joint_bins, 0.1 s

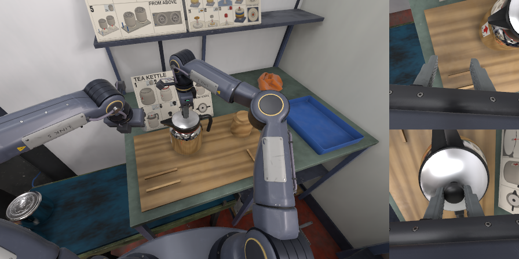R joints 2 60 56 54 118 -98 -53, 592 -72 234, 0 0 -100, 100 5 0, 30. L joints 28 29 66 101 121 -66 44, 497 122 271, 40 -7 -91, -17 -98 0, 51. Torso joints 587. Base. Head -10 48. Camera 51 -14 720, 66 -12 -74, -18 -98 0

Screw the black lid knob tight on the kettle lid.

126 127 123 127 132 129 168 50 128 128 128 128 128 128 128 118 128 128 128 128 128 128
